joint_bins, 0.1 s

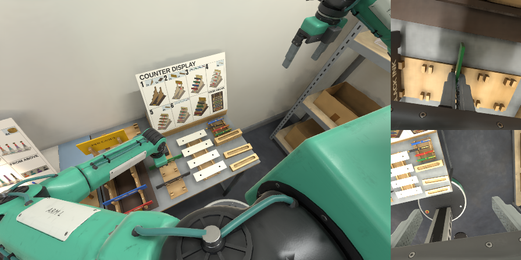R joints 74 53 -53 128 -83 115 -107, 437 -245 1254, 0 0 -100, 0 -100 0, 110. L joints 50 50 -92 102 56 -65 -26, 460 261 815, 0 0 -100, 100 6 0, 3. Torso joints 805. Base. Camera 120 272 1580, 49 -25 -83, -39 -92 5

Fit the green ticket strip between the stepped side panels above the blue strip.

128 128 128 128 128 128 128 255 131 131 130 135 130 123 129 0 128 128 128 128
